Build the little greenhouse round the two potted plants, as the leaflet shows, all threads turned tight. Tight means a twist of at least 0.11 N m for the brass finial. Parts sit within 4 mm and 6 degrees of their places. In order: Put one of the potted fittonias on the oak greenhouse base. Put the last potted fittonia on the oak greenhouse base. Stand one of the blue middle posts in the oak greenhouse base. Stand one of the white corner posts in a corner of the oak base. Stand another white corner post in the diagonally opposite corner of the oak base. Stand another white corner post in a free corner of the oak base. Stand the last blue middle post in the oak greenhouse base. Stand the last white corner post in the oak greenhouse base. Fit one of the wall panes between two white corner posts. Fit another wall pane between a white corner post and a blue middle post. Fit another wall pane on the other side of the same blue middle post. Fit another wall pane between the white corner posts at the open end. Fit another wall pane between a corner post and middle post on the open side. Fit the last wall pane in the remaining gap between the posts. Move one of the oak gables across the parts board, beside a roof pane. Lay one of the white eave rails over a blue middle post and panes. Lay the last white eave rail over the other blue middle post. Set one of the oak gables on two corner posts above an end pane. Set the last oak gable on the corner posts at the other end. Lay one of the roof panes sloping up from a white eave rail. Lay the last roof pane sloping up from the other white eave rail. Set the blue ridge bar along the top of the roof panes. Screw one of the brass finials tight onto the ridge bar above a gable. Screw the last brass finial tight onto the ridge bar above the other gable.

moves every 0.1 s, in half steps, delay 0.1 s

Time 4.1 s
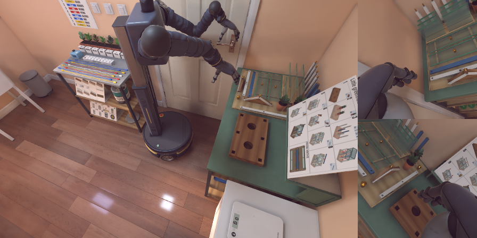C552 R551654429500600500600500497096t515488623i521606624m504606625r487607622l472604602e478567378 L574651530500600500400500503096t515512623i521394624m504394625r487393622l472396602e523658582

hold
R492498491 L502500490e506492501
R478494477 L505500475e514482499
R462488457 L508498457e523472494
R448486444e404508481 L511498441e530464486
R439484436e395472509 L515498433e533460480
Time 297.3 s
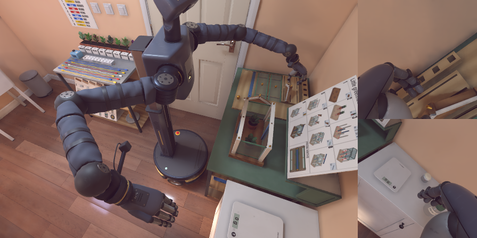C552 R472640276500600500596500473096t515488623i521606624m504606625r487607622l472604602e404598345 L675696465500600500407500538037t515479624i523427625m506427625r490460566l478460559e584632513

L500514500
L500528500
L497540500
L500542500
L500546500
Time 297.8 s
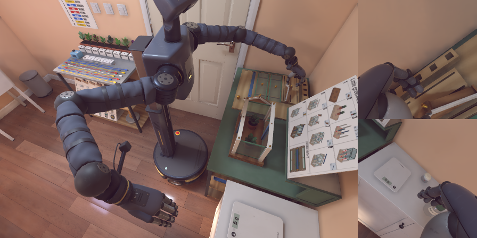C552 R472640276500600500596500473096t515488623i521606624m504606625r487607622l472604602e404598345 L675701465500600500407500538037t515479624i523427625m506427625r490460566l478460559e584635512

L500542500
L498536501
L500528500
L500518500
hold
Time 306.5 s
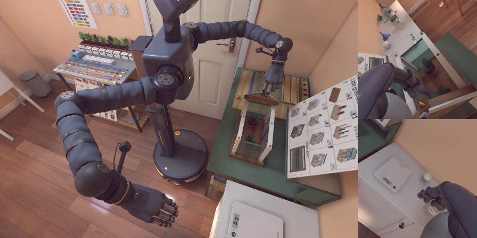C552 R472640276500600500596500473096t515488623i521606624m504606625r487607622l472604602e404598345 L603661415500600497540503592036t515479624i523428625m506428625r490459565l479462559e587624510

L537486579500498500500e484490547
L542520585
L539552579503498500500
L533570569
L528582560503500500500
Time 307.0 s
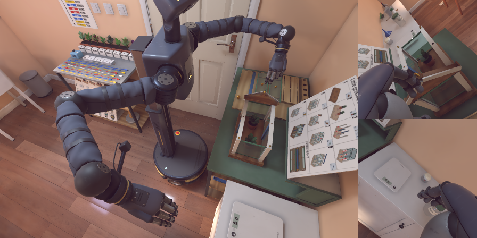C552 R472640277500600500596500473096t515488623i521606624m504606625r487607622l472604602e404598345 L612660434500600497539503592036t515479624i523428625m506428625r490459566l479461559e582623521

L525588552503500500500
L524592548503498500500e487530513
L521594545e489528509
L519592539e491528505
L514588530503500500500
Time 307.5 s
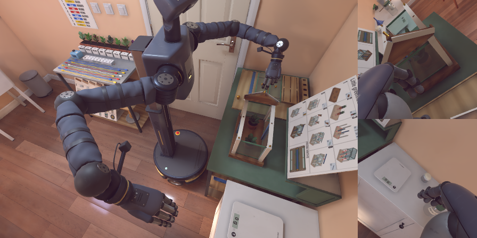C552 R472640276500600500596500473096t515488623i521606624m504606625r487607622l472604602e404598345 L618681447500600499538501593036t515479624i523428625m506428625r490459566l479461559e578632526

L508568516
L502548506
L500524500
L500508500
hold
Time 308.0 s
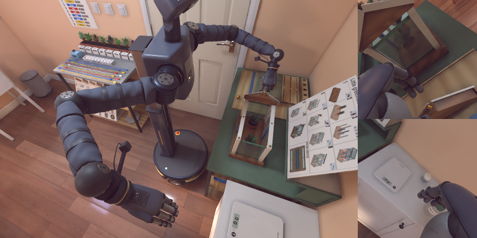C552 R472640276500600500596500473096t515488623i521606624m504606625r487607622l472604602e404598345 L621700452500600500538500593036t515479624i523428625m506428625r490459566l479461559e577638525

hold
L500512500
L500528500
L497540500
L500542500
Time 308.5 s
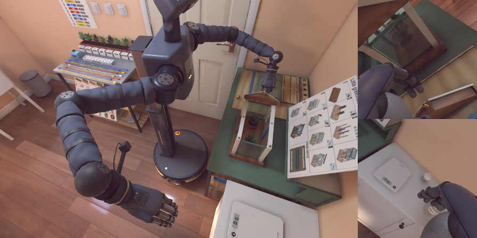C552 R472640276500600500596500473096t515488623i521606624m504606625r487607622l472604602e404598345 L621704452500600500538500593036t515479624i523428625m506428625r490459566l479461559e577639525

L500544500
L500542500
L500536500
L500528500499498498500e499508496
L499516498
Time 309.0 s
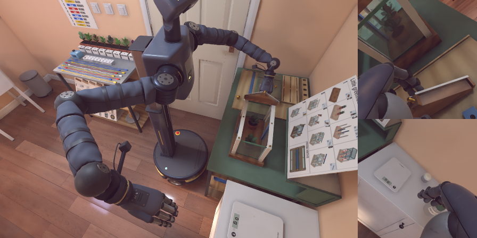C552 R472640276500600500596500473096t515488623i521606624m504606625r487607622l472604602e404598345 L621715452500600500538500593036t515479624i523428625m506428625r490459566l479461559e576645522

L498506501
hold
Lt500496500i500504500m500503501
Lt500495500i500505500m500504501
Lt500495500i500505500m500504500
Lt500496500i500505500m500506500
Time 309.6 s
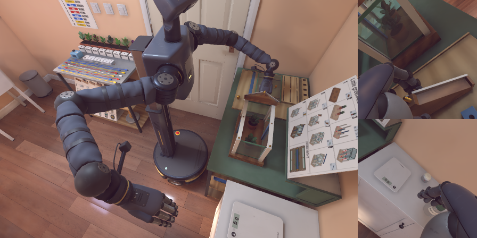C552 R472640276500600500596500473096t515488623i521606624m504606625r487607622l472604602e404598345 L621716452500600500537500593030t515476624i524431625m506430626r490459566l479461559e576645522

Lt500496500i500505500m500506500
Lt500496500i500505500
Lt500496500i500505500m500506500
Lt500496500i500505500m500506500
Lt500496500i500506500m500506500
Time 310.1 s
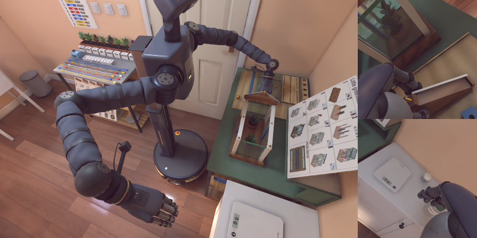C552 R472640276500600500596500473096t515488623i521606624m504606625r487607622l472604602e404598345 L621716452500600500537500593017t515470624i524438626m506438626r490459566l479461559e576645522

Lt500495498i500502499m500502498
Lt501489496i499503498m500503497r500500498l500500498
Lt502484494i499505497m500505496r500500497
L500498500t501486496l501500497
L500490500i499507498r500500497
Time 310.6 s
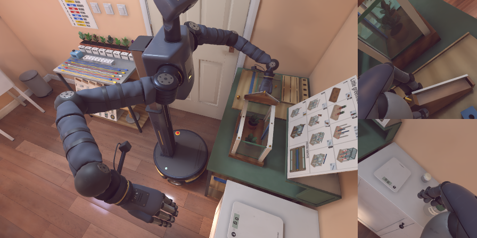C552 R472640276500600500596500473096t515488623i521606624m504606625r487607622l472604602e404598345 L621716452500600500537500593014t515468624i524439625m506439625r490459564l479461558e576645522

L500484500m500507498r500500497l501499498
L500482500l500500498
L500484500m499507497r500500497l500500498
L500488500
Lr500499497l500499498
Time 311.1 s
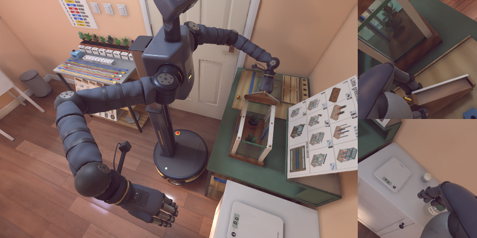C552 R472640276500600500596500473096t515488623i521606624m504606625r487607622l472604602e404598345 L621713452500600500537500593014t515468624i524440625m507439626r490459560l479460555e576644523

hold
hold
L500480500r500499498l500499498
L500456500
L499428498
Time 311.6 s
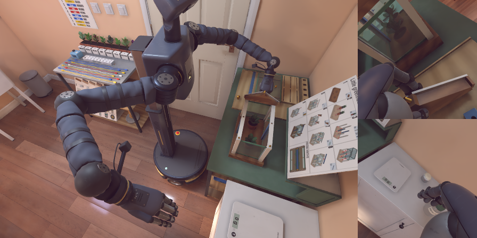C552 R472640276500600500596500473096t515488623i521606624m504606625r487607622l472604602e404598345 L621711452500600500537500593014t515468624i524440625m506440625r490458557l479459552e576643523

L497410497e506458516
L498396494e509450514
L497394490
L493394485
L492394481
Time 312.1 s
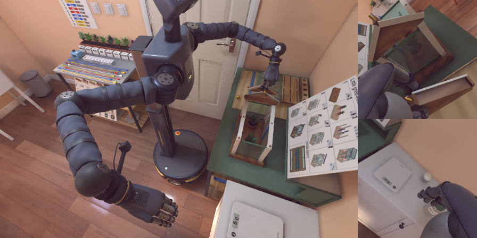C552 R472640277500600500596500473096t515488623i521606624m504606625r487607622l472604602e404598345 L620687451501600500537500593014t515468624i524440625m506440625r490458556l478459551e577633527

L490396475
L485400466e516456484
L480408454
L476416442
L469432427
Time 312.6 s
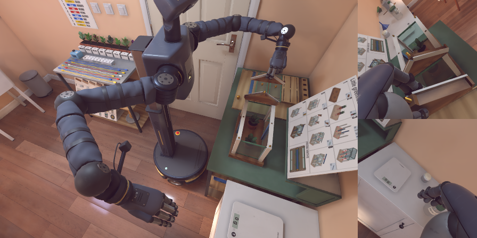C552 R472640277500600500596500473096t515488623i521606624m504606625r487607622l472604602e404598345 L617660443500600500537500593014t515468624i524440625m506440625r490458556l478459551e581622525

L464450416
L460464408e524480444
L459470407e523480440
L458476405e520478434
L457482404
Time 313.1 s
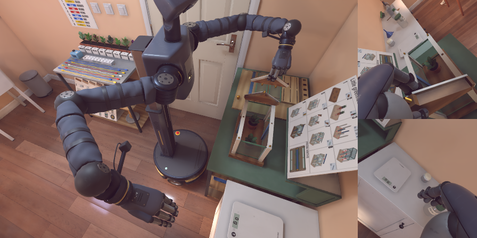C552 R472640276500600500596500473096t515488623i521606624m504606625r487607622l472604602e404598345 L607647420500600500537500593014t515468624i524440625m506440625r490458556l478459551e587616511

L458488402
L458496402
L458504402e507490424
L457510404e503492422
L458516405e499498420
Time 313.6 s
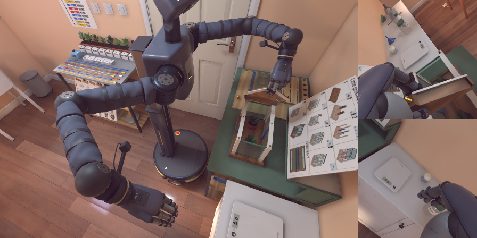C552 R472640276500600500596500473096t515488623i521606624m504606625r487607622l472604602e404599345 L595645394500600500537500593014t515468624i524440625m506440625r490458556l478459551e590613490

L458522405e495502416
L459526407e491506411
L459530407e487512415
L460536408e482514416
L460540411e477516418
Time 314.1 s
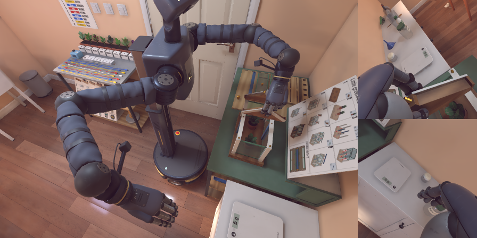C552 R472640276500600500596500473096t515488623i521606624m504606625r487607622l472604602e404598345 L584651368500600500537500593014t515468624i524440625m506440625r490458556l478459551e588614467

L465550423499502498500e474520428
L473554436
L485552463
L494544489
L501524502
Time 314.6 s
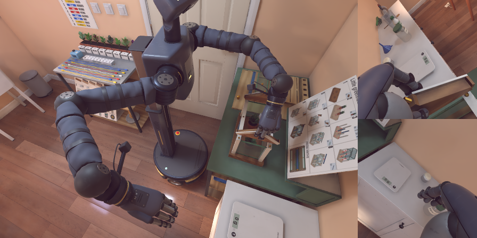C552 R472640276500600500596500473096t515488623i521606624m504606625r487607622l472604602e404598345 L576664349500600500538500592014t515468624i524440625m506440625r490458556l478459551e582619450

hold
Li499508497m500506498r499499500
hold
L500500500
L501506502
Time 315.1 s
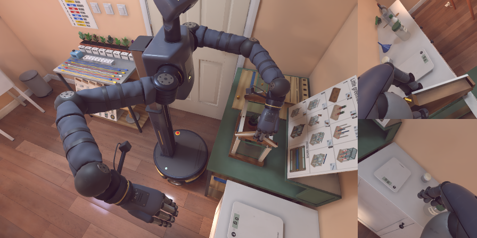C552 R472640276500600500596500473096t515488623i521606624m504606625r487607622l472604602e404598345 L576667349500600500538500592013t515468624i524440625m506440625r490457556l478459551e582621450

L501512502501498502500
L501514502
L500516500
L499518498
L497516500
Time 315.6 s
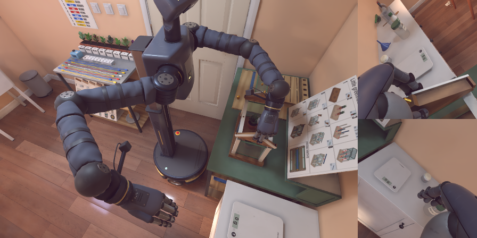C552 R472640276500600500596500473096t515488623i521606624m504606625r487607622l472604602e404598345 L576670350500600500537500593013t515468624i524440625m506440625r490457556l478459551e582623449

L498508501
L501502502
hold
hold
Lt502490497i499505498m500504498
Lt501497499i500502499m500502499
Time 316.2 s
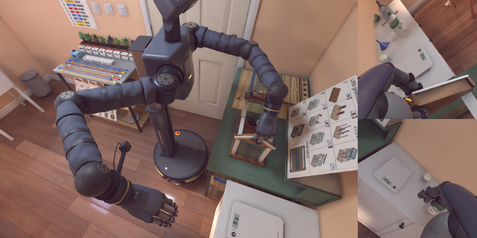C552 R472640276500600500596500473096t515488623i521606624m504606625r487607622l472604602e404598345 L576673349500600500537500593013t515468624i524440625m506440625r490457556l478459551e581624449

Lt500501500i500499500m500499500
Lt500502500i500498500m500498500
Lt500503500i500497500m500496500
Lt500504500i500496500m500496500
Lt500508500i500490500m500490500r500500503l500500503
Lr500501504l500501503
Lr500502507l501502506
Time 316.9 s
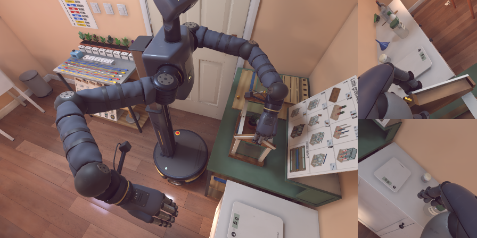C552 R472640276500600500596500473096t515488623i521606624m504606625r487607622l472604602e404598345 L576673349500600500537500593023t515473624i524436625m506435625r490457556l478459551e581624449

Ll500501504
L500496500r500500503
L500480500i499500500r500500502l500500502
L500458500t500496500i499503500m500504500r500501503l501501503
L500438503t500497500i499500500m500502499r500501502l501501502e504458502
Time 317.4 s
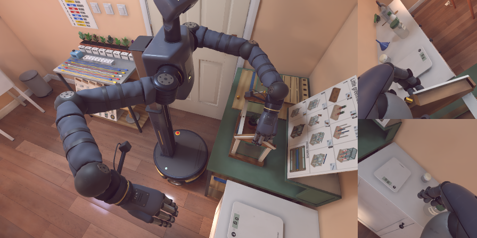C552 R472640276500600500596500473096t515488623i521606624m504606625r487607622l472604602e404598345 L576671349500600500537500593036t515479624i524428625m506427625r490459563l478460557e581624449

L502426509502498499500t501492499i500502500m500504499r500500499l501500499
L515430534500492500500t500501500i500499500m500501500r500500501l501500500
L529446567500486500500t500496499i500502500m500503500r500500499l500500499
L543466589500482500500t499502501m500501501r500500501l500500501
L545478598500480500500t500498500i500501500m500501500e528482599
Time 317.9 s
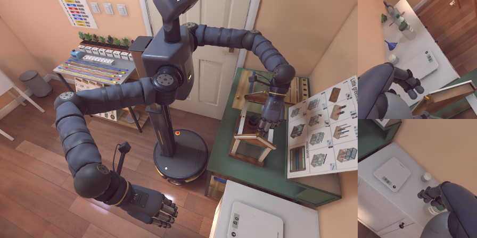C552 R472640276500600500596500473096t515488623i521606624m504606625r487607622l472604602e404598345 L579654356500600500532500595029t515474624i523429625m506431625r490460565l479461559e585614457

L546486600500478500500t501493499i500503500m500503499r500500499l500500499e521486604
L543490599501478502500t500501500i500501500m500499500r500500501l500500501e513486604
L543492599501476502500
L545492598501474502500m500498501
L545494598500474500500
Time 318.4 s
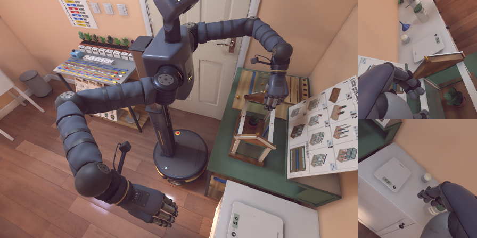C552 R472640276500600500596500473096t515488623i521606624m504606625r487607622l472604602e404599345 L590651380500600500514500599024t515471624i523432625m506433625r490460565l478461559e590610485

L544498601500472500500
L544502601501472502500e481494593
L543504599501472502500
L543506596502470499500
L545512598503470500500
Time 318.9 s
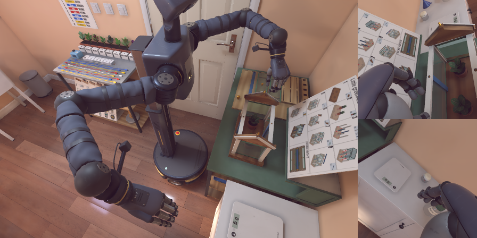C552 R472640277500600500596500473096t515488623i521606624m504606625r487607622l472604602e404598345 L603650410500600499486501599028t515475624i523432625m506432625r490460566l478461560e586609511

L545516598501470502500
L545518598500470500500e460508574
L543522596500470500500e458502568
L543524596500470500500
L542528595502470499500
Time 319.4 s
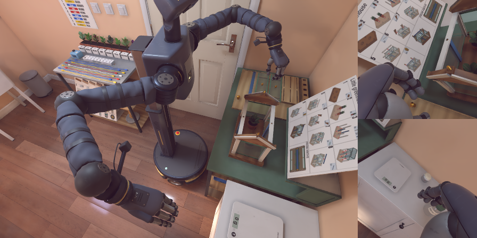C552 R472640277500600500596500473096t515488623i521606624m504606625r487607622l472604602e404598345 L614654434500600500461500592028t515475624i523432625m506432625r490460566l478461560e576612532

L542530595502470499500
L542534595500470500500
L542534595500470500500
L541536593501470502500
L542538592502472499500e469504528
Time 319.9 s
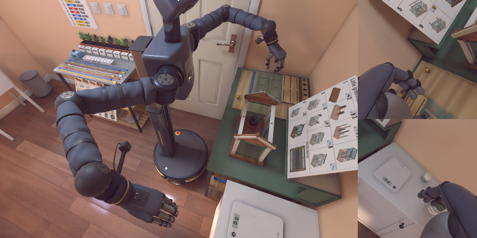C552 R472640277500600500596500473096t515488623i521606624m504606625r487607622l472604602e404599345 L627663462500600500435500576028t515475624i523432625m506432625r490460566l478461560e565616546

L540544589502472499500
L539550587500474500500
L534566576500476500500
L529578564502476499500
L522592549502476499500
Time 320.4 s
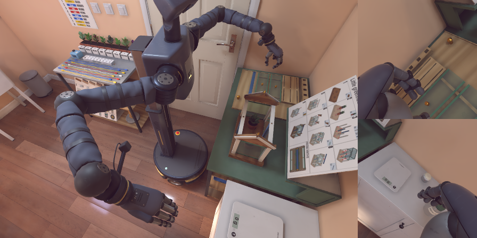C552 R472640277500600500596500473096t515488623i521606624m504606625r487607622l472604602e404598345 L637676485500600500418500557028t515475624i523432625m506432625r490460566l478461560e558618551

L517598536500478500500
L509600521500482500500e511524488
L505596512502484499500e514524486
L501576504500488497500e513522487
L501554502e510518490
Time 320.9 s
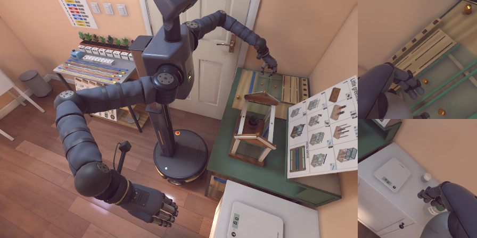C552 R472640277500600500596500473096t515488623i521606624m504606625r487607622l472604602e404598345 L641699494499600500409499542028t515475624i523432625m506432625r490460566l478461560e560625549

L500526500500498500500
hold
hold
L499514498
L499528498
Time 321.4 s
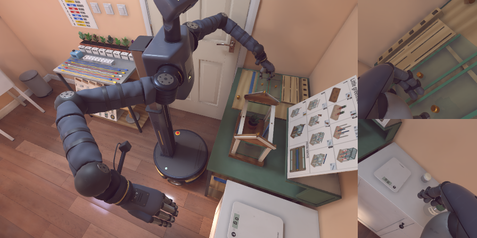C552 R472640276500600500596500473096t515488623i521606624m504606625r487607622l472604602e404598345 L641709494500600500407500538028t515475624i523432625m506432625r490460566l478461560e561627548

L499542498
L499546498
L497544500499498498500
L498532501
L500516500500500500500
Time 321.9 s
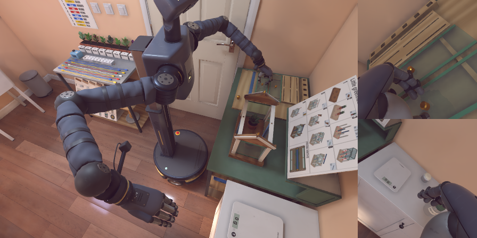C552 R472640276500600500596500473096t515488623i521606624m504606625r487607622l472604602e404598345 L641719494500600500407500538028t515475624i523432625m506432625r490460566l478461560e563632545

hold
L500502500
Lt500496500i500503500m500504500
Lt500495500m500505500
Li500504500m500505500
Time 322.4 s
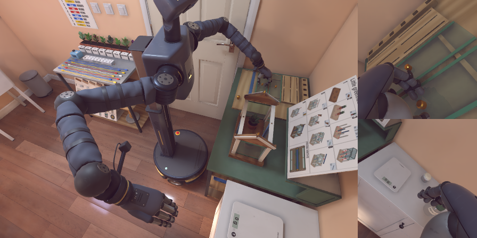C552 R472640276500600500596500473096t515488623i521606624m504606625r487607622l472604602e404598345 L641721494500600500407500537028t515475624i523432625m506433625r490460566l478461560e563633545

Lt500496500i500504500m500505500
Lt500496500m500505500
Lt500496500i500504500m500505500
Lt500496500i500504500m500505500
Lt500495500i500504500m500505500
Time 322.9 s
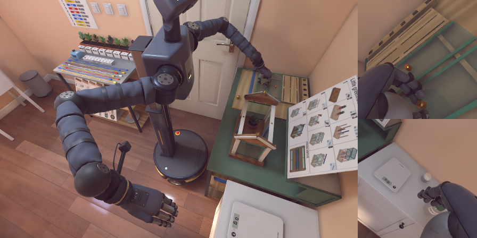C552 R472640276500600500596500473096t515488623i521606624m504606625r487607622l472604602e404598345 L641721494500600500407500537014t515469624i523439625m506442625r490460566l478461560e563633545

Lt500495500i500504500m500501500
Lt500495500i500504500
Lt500500499i500504500
hold
Lt501494498i500501499m500504498r500500499l501500499
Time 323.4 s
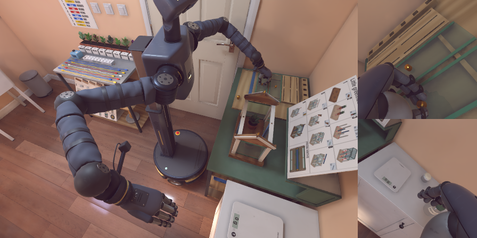C552 R472640276500600500596500473096t515488623i521606624m504606625r487607622l472604602e404598345 L641721494500600500407500537009t515467625i524444626m506442626r490460566l478461560e563633545

Lt501489498i499502499m500505498r500500497l501500497
Lt501485496i499503498m500506497
L498494501r500500497l501500497
L500488500t501488496i499505498r500500497l501500497
L503482500t501489497m499507497
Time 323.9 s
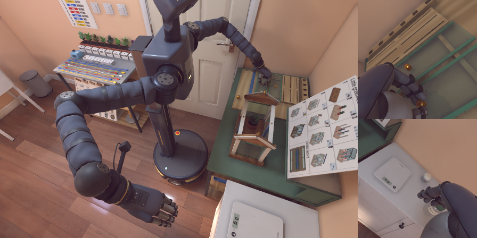C552 R472640277500600500596500473096t515488623i521606624m504606625r487607622l472604602e404598345 L641720494500600500407500538006t515464624i524443625m507443625r490460563l479461557e563632545

L501482502r500500497l500500498
L500486500r500500497l500500498
hold
Lr500499497l500499498
hold
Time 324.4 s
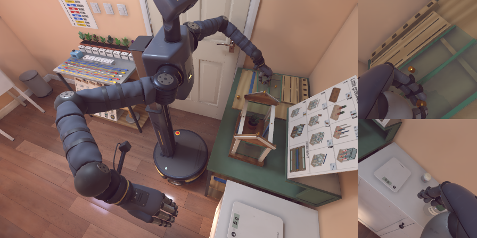C552 R472640276500600500596500473096t515488623i521606624m504606625r487607622l472604602e404598345 L641718494500600500407500538006t516464624i524443625m506443625r490460559l479461553e563631546

L500496500
L499478498
L500458497501500502500t500489496r500499499l500499499
L500432497502500506500
L499410493502502509500e499460508
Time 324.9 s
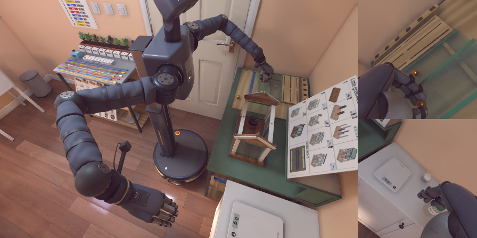C552 R472640277500600500596500473096t515488623i521606624m504606625r487607622l472604602e404598345 L641712494499600500407499538006t516464624i524443625m506443625r490459557l478459552e562629547

L497398487503502510500t499489497r499499499l500499499
L495396478505502512500
L491400471505502512500
L490402459505502512500
L487410446505502512500
